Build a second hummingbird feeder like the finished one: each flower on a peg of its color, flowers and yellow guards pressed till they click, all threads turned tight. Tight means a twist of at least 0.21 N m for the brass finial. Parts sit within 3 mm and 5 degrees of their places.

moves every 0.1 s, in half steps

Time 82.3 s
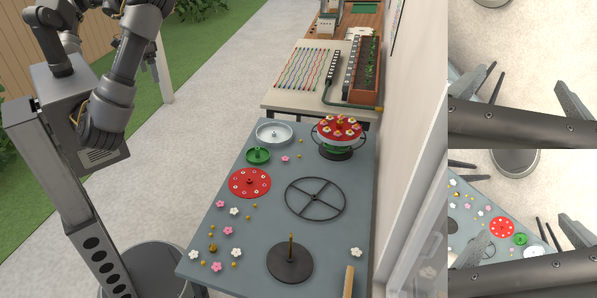C539 R419624512500600500447500585110e450545455 L389651612500600500446500584110e329572615

L504498499 B500500509
R503500497 B503500501
B511500491
L504500499 B523500481
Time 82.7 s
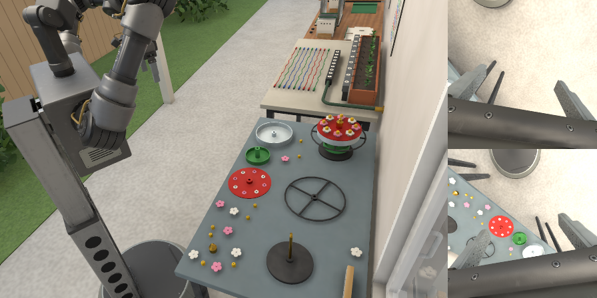C539 R421624513501600500447500585110e452545457 L391650613500600500447500585110e330572615

B535499471
L514504503 B546498462
B555498455
L511502500 B563497451
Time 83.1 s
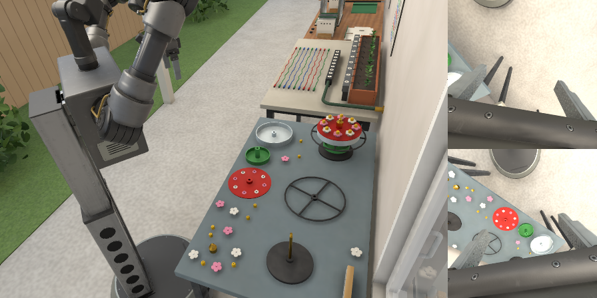C539 R444624516500600500457500590110e466545456 L426651618500600500456500590110e360572626

R505500496 B566497448
B566497447
B567497447
B562497450
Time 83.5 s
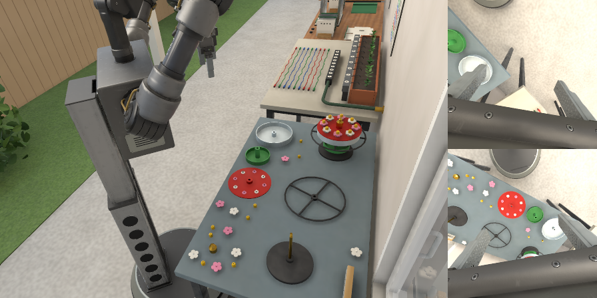C539 R475625514500600500472500596110e487545452 L473651619500600500471500596110e409572636

B556497455
B549498461
B539499471
B527499480
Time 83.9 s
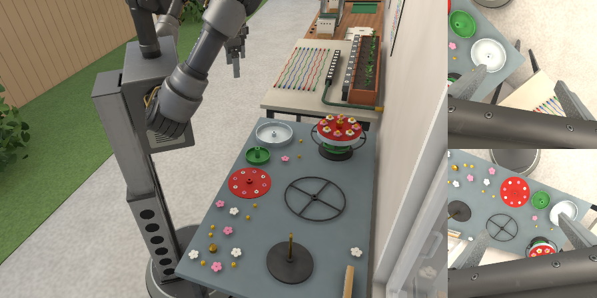C539 R497625510500600500482500598110e502545447 L505651614499600500481500598110e446572639

L489496500 B514499489
R488496502 L485496501
hold
hold
